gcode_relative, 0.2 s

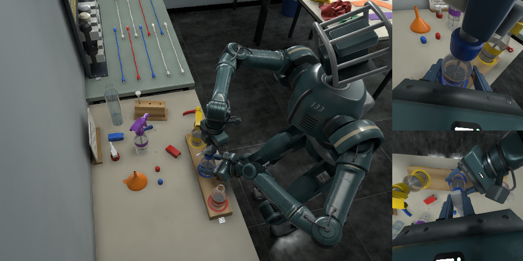R 498 37 183, 0 -1 -100, -28 96 -1, 20. L 508 30 75, 60 -64 -48, -72 -69 0, 66. Base. Camera 773 631 1087, -21 -59 -78, -96 28 4

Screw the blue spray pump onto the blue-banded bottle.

T1 G91 G1 X0.4 Y0.0 Z0.0 A-0.1 B0.3 C0.1 S0.0
T2 G91 G1 X0.0 Y0.0 Z0.0 A0.0 B0.0 C0.0 S51.6
